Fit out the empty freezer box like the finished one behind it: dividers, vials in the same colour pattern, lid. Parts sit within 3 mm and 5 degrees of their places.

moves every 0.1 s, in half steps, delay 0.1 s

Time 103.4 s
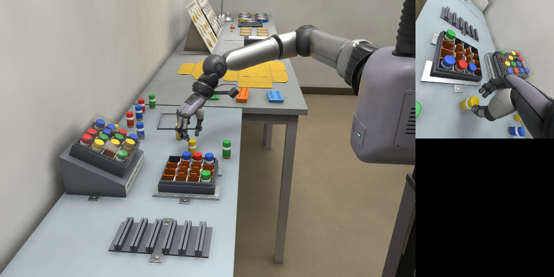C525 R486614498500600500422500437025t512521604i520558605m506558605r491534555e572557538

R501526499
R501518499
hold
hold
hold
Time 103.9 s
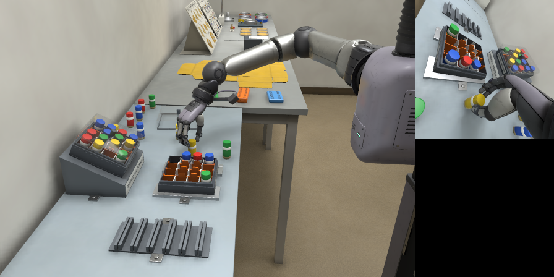C525 R486618498501600500422500437025t512521604i520558605m506558605r491534555e571557537

R500498497t500504500i500497500m500496500
Rt500505500i500496500m500495500
Ri500496500m500495500
Rt500499500i500496500m499500500
Ri500495500
Rt501504499i499499500m500497499
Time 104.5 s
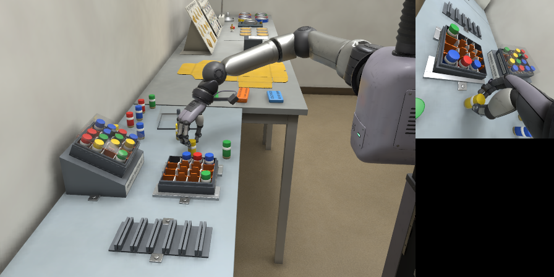C525 R486618498500600500422500437020t512522605i520554605m505555606r491534555e571557537

Rt501511497i499499499m500495498r500500499
Ri499499499r500500497
R501496499t501511498i500496499m500495499
R501482499t501510498m500494498e506502503
R501462496r500500498e507502504
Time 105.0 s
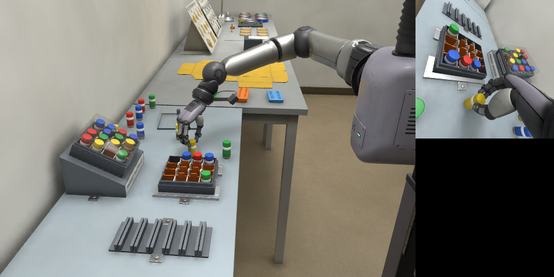C525 R486618498501600500422500437017t513525604i520554605m505554606r491534553e571557537

R506434481i499495498r500500498e509494502
R512414463t500510497r500500498e507482501
R525418431t500511497r500501498
R535434402r500501498
R543452382i499495499r500501498
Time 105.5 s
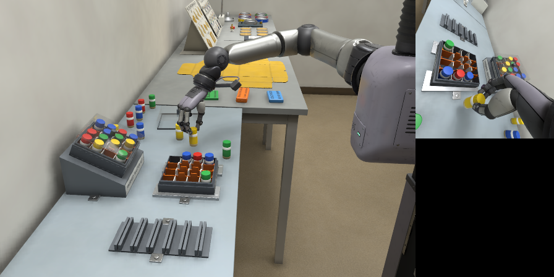C525 R489604491500600500422500437017t513525604i520554605m505554605r491535550e572554538

R544466378t501513496m500493497r500501498
R539492389t501514496i499494498m499492497
R531516412r500501499
R520536445
R510542474500500500500m500493497
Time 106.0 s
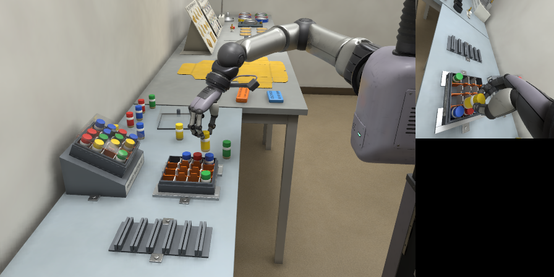C525 R497601469500600500422500437016t513525604i520554605m505553605r491536547e567551535

R504532490
R501520496e499514501
hold
hold
R500500500
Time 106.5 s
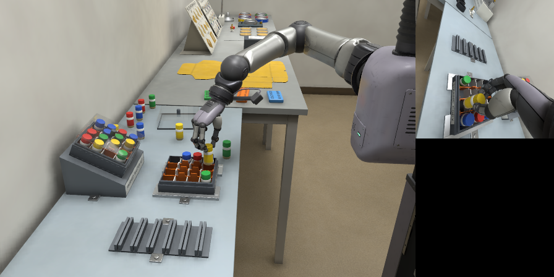C525 R498607467500600500422500437016t513525604i520554605m505553605r491536547e566553535

hold
hold
R500510500
R500524503
R500542503
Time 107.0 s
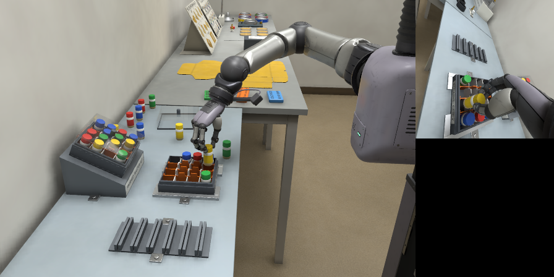C525 R497608467500600500422500437016t513525604i520554605m505553605r491536547e566554535

R500552500
R501548499
R500536497
R501520499
hold
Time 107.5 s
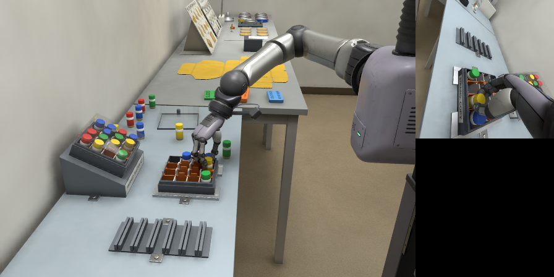C525 R497617467500600500422500437016t513525604i520554605m505553605r491536547e565556535

hold
hold
Rt500507498i499497499m500496498
Rt501500500i500499500m500499500
Rt500498500i500501500m500501500
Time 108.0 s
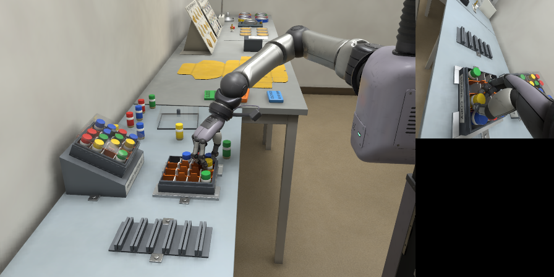C525 R498618467500600500422500437018t513524604i520554605m505554605r491536547e565556535

Rt500498500i500503500m500503500
Rt500498500i500504500m500504500
hold
Ri501500500
Ri500499500
R500490497
R500474497
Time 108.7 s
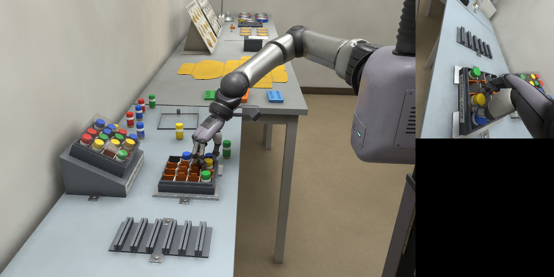C525 R498618467500600500422500437024t513521605i521557605m505557605r491536547e565556535

R502450504500496500500t500499500m500501500r500499502
R508426515500490500500i500501500r500499504
R519432536500480500500r500499504
R530460560499468501500r500499505
R539494576499458501500
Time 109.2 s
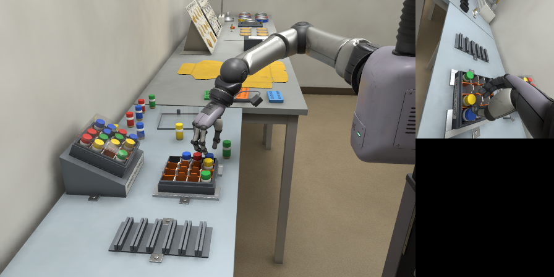C525 R499606471500600500427500432025t513520605i520558605m505558605r491535551e572554537

R542514587500454500500i500501500r500499503
R544520589500452500500r500499502
R544520589500452500500
R538522578500456500500
R528526558500468500500
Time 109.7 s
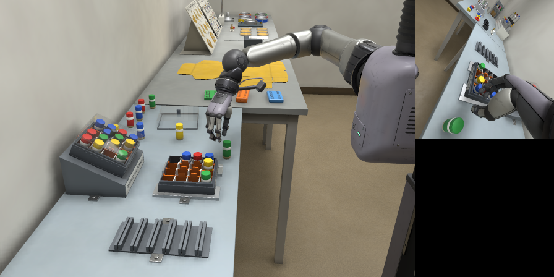C525 R507609488500600500450500413026t513520605i520559605m505558605r491534555e583557540

R517524535500480500500
R508518515
R503510503503496500500
hold
hold
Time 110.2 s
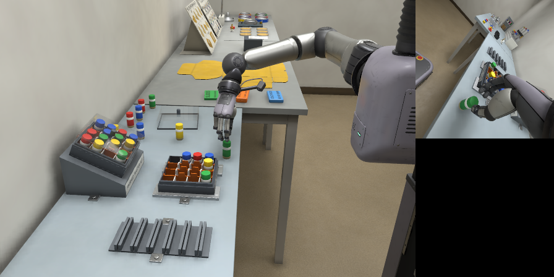C525 R511613496500600499464499407026t513520605i520559605m505558605r491534555e587558541

R500500497500500500500
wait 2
R500508500
R500518500
R501526499
R500526497
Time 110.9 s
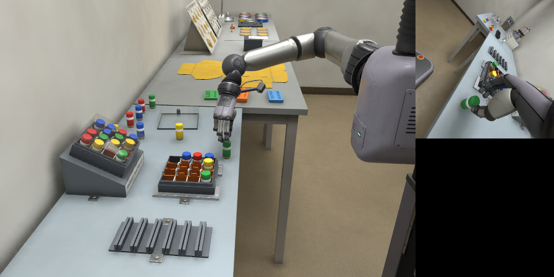C525 R511615496500600500464500407026t513520605i520559605m505558605r491534555e586558540

R500516497
hold
R501502499
hold
hold
Rt500505500i500497500m501497500
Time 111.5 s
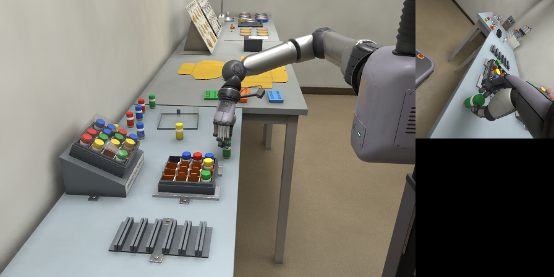C525 R511618496500600500464500407026t513520605i520559605m505558605r491534555e586559540

Ri500496500m501496500
Rt500505500m500496500
Rt500502500i500496500m500495500
Rt500499500i500498500m500501500
Rt500506498i499499500m500498499
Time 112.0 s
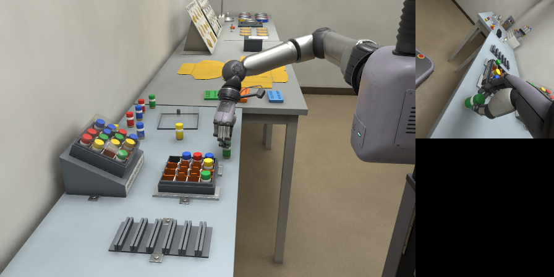C525 R511618496500600500464500407019t513523605i521554605m505555605r491534555e586559540

Rt501513496i499498499m500496498r500500498
Rt501514496i499496499m500495498
R500496497t501509498i499496499r500500497
R500484497i499495499
R498468496500502500500r500500498
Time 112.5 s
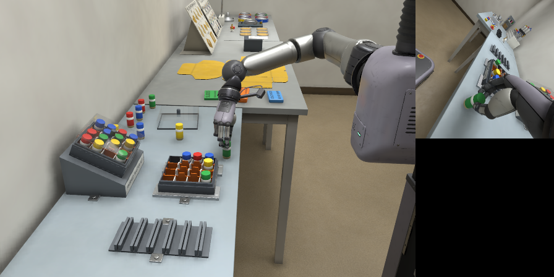C525 R511618496500600500464500407017t513525604i520556605m506555605r491534553e586559540

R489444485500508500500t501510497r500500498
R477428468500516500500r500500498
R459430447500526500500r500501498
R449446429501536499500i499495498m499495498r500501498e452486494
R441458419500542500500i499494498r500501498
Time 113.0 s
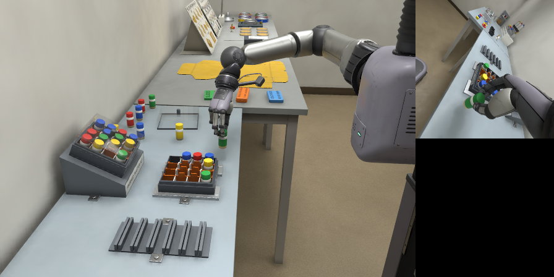C525 R507607491500600500455500411017t513526604i520556605m506554605r491534550e584557540

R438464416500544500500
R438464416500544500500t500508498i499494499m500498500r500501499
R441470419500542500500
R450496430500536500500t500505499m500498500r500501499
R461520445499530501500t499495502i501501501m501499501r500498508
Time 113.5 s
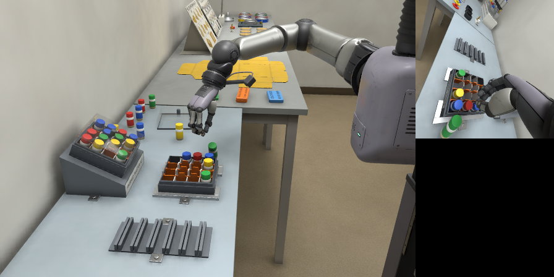C525 R494599473501600500429501429005t513534602i519550604m505551604r491536548e569552536

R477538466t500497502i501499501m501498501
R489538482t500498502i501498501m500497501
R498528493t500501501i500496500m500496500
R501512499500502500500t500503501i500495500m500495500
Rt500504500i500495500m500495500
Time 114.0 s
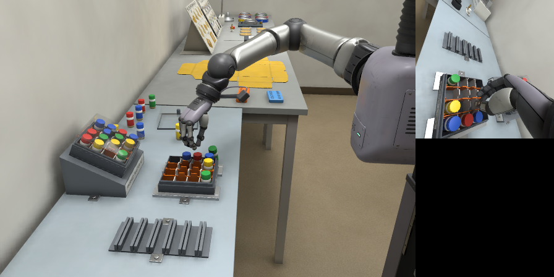C525 R490606468500600500422500437003t513532604i520548605m505547605r491533556e561551533

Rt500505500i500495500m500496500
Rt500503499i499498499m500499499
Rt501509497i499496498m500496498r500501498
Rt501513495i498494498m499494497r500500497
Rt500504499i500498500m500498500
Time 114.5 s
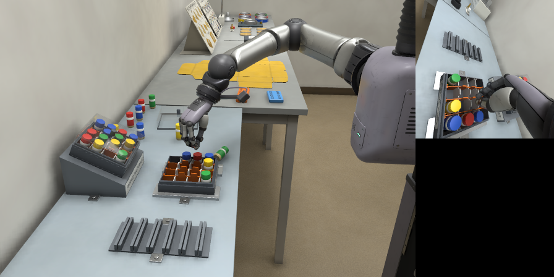C525 R490606468500600500422500437000t513537604i520543605m505543605r491534554e561551533

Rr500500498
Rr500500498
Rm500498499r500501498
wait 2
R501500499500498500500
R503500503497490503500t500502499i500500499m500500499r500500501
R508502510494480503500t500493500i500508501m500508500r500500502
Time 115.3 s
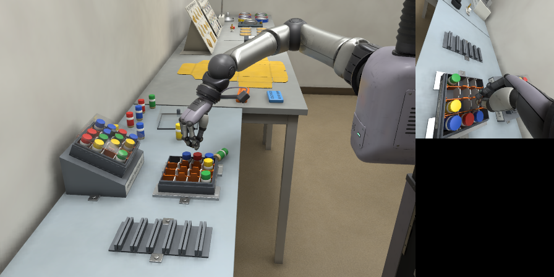C525 R490606468500600499423500436000t513536604i520543605m506543605r491535551e562551533

R512504516492470506500t500485501i500512501m501516501r500499504
R517508520490462508500t500483500i500514500m499516500r500499504
R517508523489456512500i500511499
R517508523489454512500
R517506523491454513500
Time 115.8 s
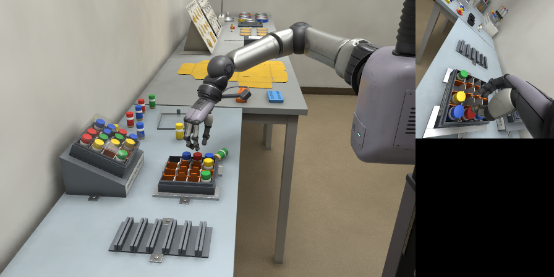C525 R493608472495600492443491418028t513519604i520560605m505560605r491534555e567555536

R518508525491454513500
R518508525492454515500
R518508525492454515500
R517508523492456515500
R517508523492456517500
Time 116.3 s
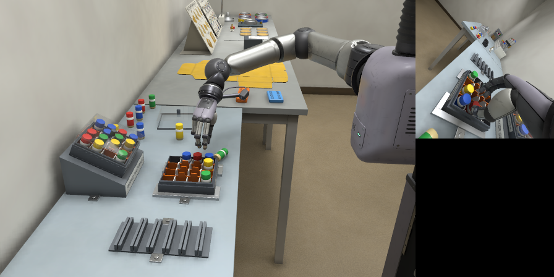C525 R496609478490598483475481405030t513518604i520561605m505561605r491534555e570558537

R517508523492456517500
R518508525494456519500
R518508525495456517500
R517508526497456519500
R515508525497456521500
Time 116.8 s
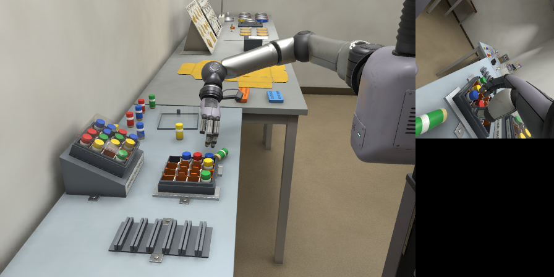C525 R500611483484595474509475404030t513518604i520561605m505561605r491534555e571561537

R517508523497458521500
R517510523497458521500
R517508523497458521500
R517508523498458523500
R518508525500458524500e499510499
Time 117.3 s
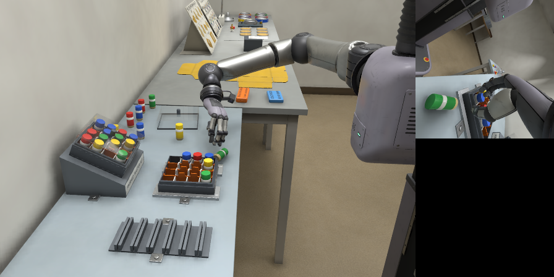C525 R503613488479592466539476411030t513518604i520561605m505561605r491534555e570561537

R518508525500460524500
R518508525498460526500
R517508523498460526500
R517510523500460527500
R517510523503462527500
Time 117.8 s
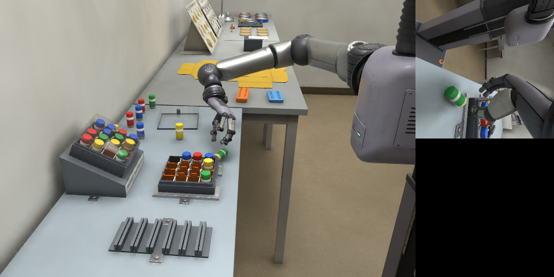C525 R506615493473587458567485427030t513518604i520561605m505561605r491534555e570563537

R517510523503464527500
R514514521501470523500
R511518515501476517500
R506518508
R503514503502494504500
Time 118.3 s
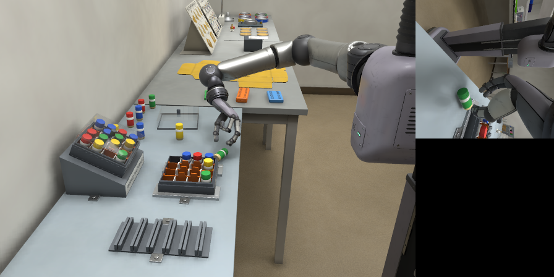C525 R509618498469582452584499445030t513518604i520561605m505561605r491534555e571563537

hold
hold
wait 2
R500506497
R500516497
R501526499
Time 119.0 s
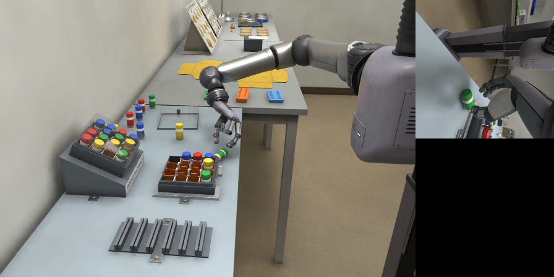C525 R509620498469582452584500446030t513518604i520561605m505561605r491534555e571564537

R501530499499502501500
R501530499
R501526499
R501516499
hold
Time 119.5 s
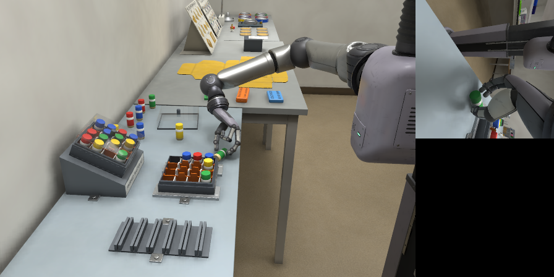C525 R509626498468581451584500446030t513518604i520561605m505561605r491534555e570565537

hold
hold
Rt500504500i500497500m500497500
Rt500505500i500496500m500496500
Ri500496500
Rt500504500i500496500m500496500
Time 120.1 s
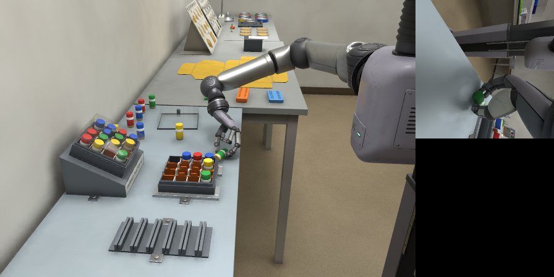C525 R509627498468582451584500446022t513522604i520557605m505557605r491534555e570565537

Ri500496500m500496500
Rt500498500i500501500m500496500
Rt500502500i499499500m501500500
Rt500508498i499497499m500499499r500500499
Rt501514496i499494498m500497498r500500497
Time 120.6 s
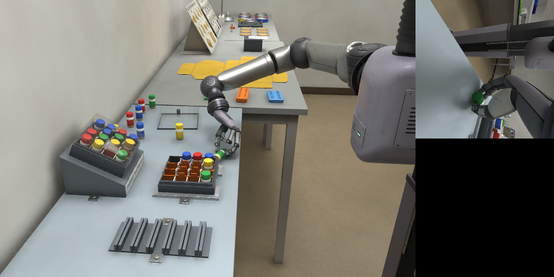C525 R509627498468581451584500446021t513522605i520556605m505555605r491534555e570565537

Rt501510498i499495499
Rt501509498i499494499m500495499
R500484497500502497500r500500498
R499470499498504493500r500500498
R494462500495512482500t501510497r500500498
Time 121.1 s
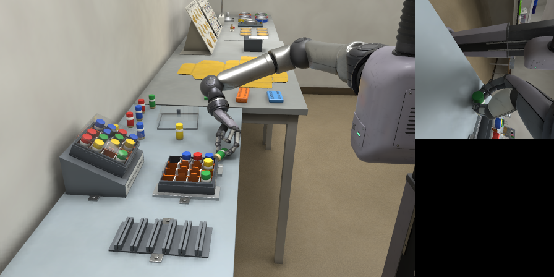C525 R509625498469582452583499445018t513524604i520555605m505555605r491534551e570565537

R492466503490518472500m500495498r500500498
R489474503490524464500r500501498
R489482503490526461500t501511497r500501498
R490486505490526461500r500501498
R490488505490526461500i500494498e477514490
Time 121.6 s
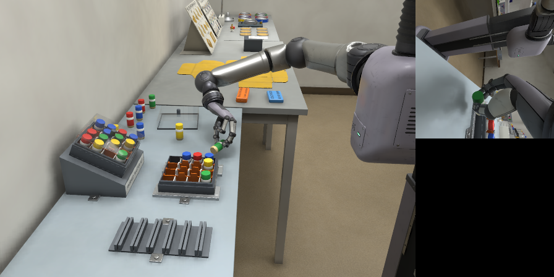C525 R507620499480584450572478434018t513524604i520555605m505555605r491535549e567565536

R490490505491526459500r500501499e480516490
R489492503493526461500t501512497r500501499
R489494503494526459500m499494498r500501499
R489494503495526461500t502512496i499494498
R489494506497526459500t502513496i499493498
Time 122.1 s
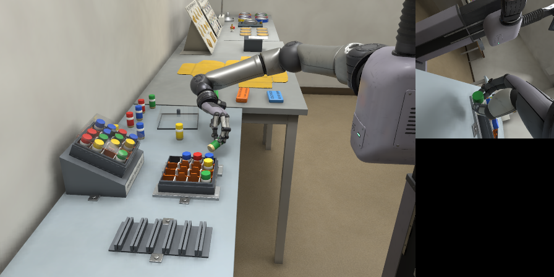C525 R505618500496585447548455425018t513524604i520555605m505555605r491536547e563567533

R490494505497526459500
R490494505500526459500
R489494503500526459500
R489494503502526459500
R487494505502526459500
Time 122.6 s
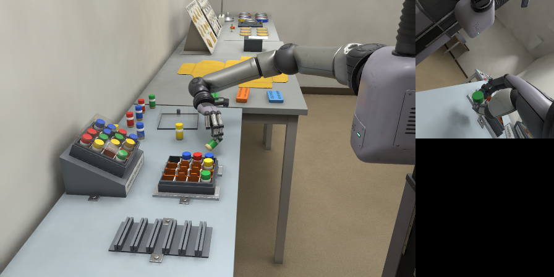C525 R503617501513583445514444419018t513525604i520555605m505554605r491536547e559568531

R489496503502526459500
R489496503504526457500
R490496505505524459500
R490494505505524459500
R490494505508524459500
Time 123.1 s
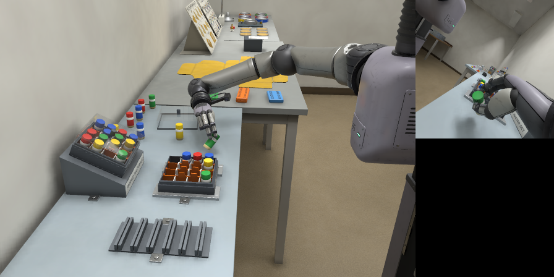C525 R501616503526579444484446417018t513525604i520555605m505554605r491536547e557569530

R489494503508524459500
R489496503509522457500
R489496503509522457500
R489496503511522458500
R490496505512522460500
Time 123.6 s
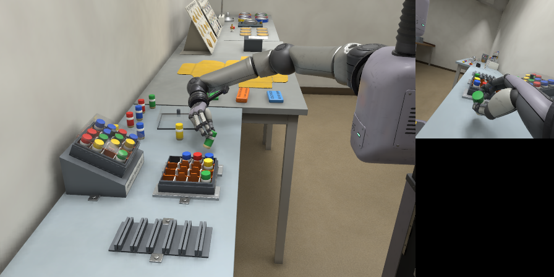C525 R499615504542571443452463420018t513525604i520555605m505554605r491536547e555568529

R490496505514520458500
R490496505514520458500
R489496503515518457500
R490500502515518460500
R492506503514514467500
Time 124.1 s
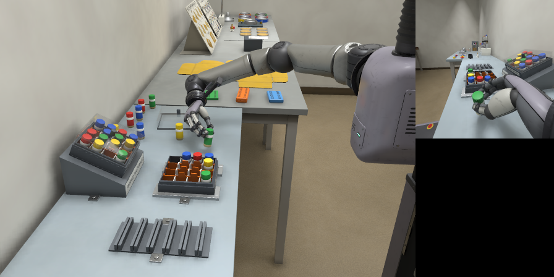C525 R497615505553562443435486425018t513525604i520555605m505554605r491536547e554566528

R496514502510510477500
R499516501505506486500
R500514500
hold
hold
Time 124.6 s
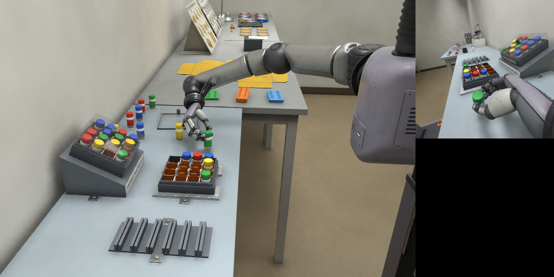C525 R497618506558557442429500429018t513525604i520555605m505554605r491536547e551567526

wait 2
R501506499502500504500
R501512499503500506500
R501518499503500506500
R501516499
R501512499m500494497
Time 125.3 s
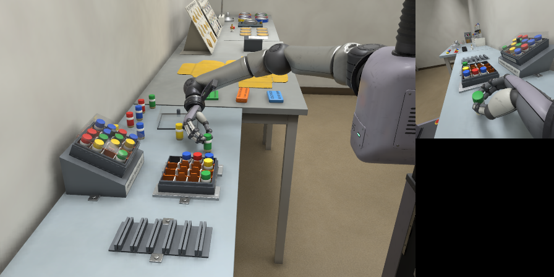C525 R496620506556560443429499429018t513525604i520555605m505554605r491536547e551567526

hold
hold
hold
Rt500506498i499496499m500497499
Rt499500500i500499500m500500501
Rt500499500i500502500m500502500
